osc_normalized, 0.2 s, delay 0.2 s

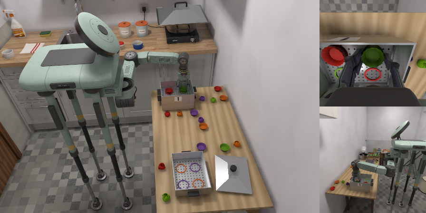R 610 296 212, 0 0 -100, 100 2 0, 56. Base. Camera 429 -1138 1311, 0 75 -66, 100 -4 -4

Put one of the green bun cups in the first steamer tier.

[0.000, 0.000, 0.000, 0.000, 0.000, 0.000, -0.19, 0.000, 0.000, 0.000]
